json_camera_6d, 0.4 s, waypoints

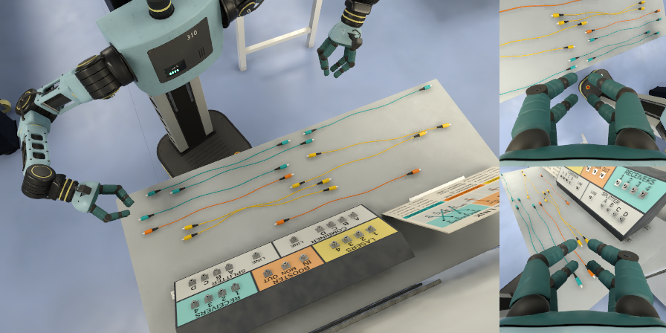R -343 115 946, 86 35 37, -20 90 -38, 14, tips 19 -15 131, 19 15 131, -19 15 131, -19 -15 131. L 234 -282 991, -25 73 64, -96 -12 -23, 13, tips 19 15 131, 19 -15 131, -19 -15 131, -19 15 131. Base. Camera 1075, -3 -39 -92
{"right": {"position": [-0.343, 0.115, 0.946], "rotation": [0.464, -0.249, -0.850, -0.204, 0.904, -0.376], "gripper": 0.014, "thumb": [0.019, -0.015, 0.131], "index": [0.019, 0.015, 0.131], "middle": [-0.019, 0.015, 0.131], "ring": [-0.019, -0.015, 0.131]}, "left": {"position": [0.234, -0.282, 0.991], "rotation": [0.091, 0.677, -0.730, -0.964, -0.123, -0.234], "gripper": 0.013, "thumb": [0.019, 0.015, 0.131], "index": [0.019, -0.015, 0.131], "middle": [-0.019, -0.015, 0.131], "ring": [-0.019, 0.015, 0.131]}, "base": [0.000, 0.000, 0.000]}

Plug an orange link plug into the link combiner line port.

{"right": {"position": [-0.343, 0.114, 0.947], "rotation": [0.463, -0.249, -0.850, -0.205, 0.903, -0.377], "gripper": 0.013, "thumb": [0.019, -0.015, 0.131], "index": [0.019, 0.015, 0.131], "middle": [-0.019, 0.015, 0.131], "ring": [-0.019, -0.015, 0.131]}, "left": {"position": [0.244, -0.294, 1.035], "rotation": [-0.127, 0.222, -0.967, -0.977, -0.197, 0.084], "gripper": 0.014, "thumb": [0.019, 0.015, 0.131], "index": [0.019, -0.015, 0.131], "middle": [-0.019, -0.015, 0.131], "ring": [-0.019, 0.015, 0.131]}, "base": [0.000, 0.000, 0.000]}
